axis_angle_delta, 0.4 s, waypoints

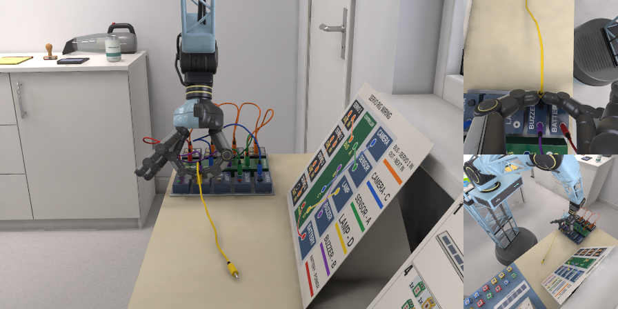R 598 140 47, -14 -39 -91, -94 33 1, 4, tips 0 -15 158, 30 126 155, 0 12 161, -30 120 161. Base. Camera 340 -862 463, 30 89 -33, 95 -32 -2

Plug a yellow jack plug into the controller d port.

position: 0.5 1.4 1.5; rotation: 0.94 -0.35 -0.04 12.6; gripper: 0.0; thumb: 0.0 1.5 -1.2; index: 0.0 0.0 0.0; middle: 0.0 -2.7 -2.0; ring: 0.0 0.2 -0.2
base: 0.0 0.0 0.0
